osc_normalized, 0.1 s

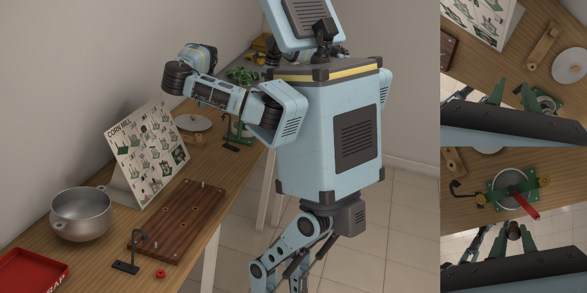R 440 -154 244, 1 4 -100, 47 -88 -3, 27. L 480 178 232, 0 0 -100, 76 -65 0, 34. Base. Camera -941 1368 1020, 65 -60 -47, -64 -76 10

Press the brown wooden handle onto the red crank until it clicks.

[0.036, -0.077, 0.038, 0.002, 0.001, -0.028, 1.00, 0.000, 0.000, 0.000, 0.000, 0.000, 0.000, 0.37, 0.000, 0.000, 0.000]
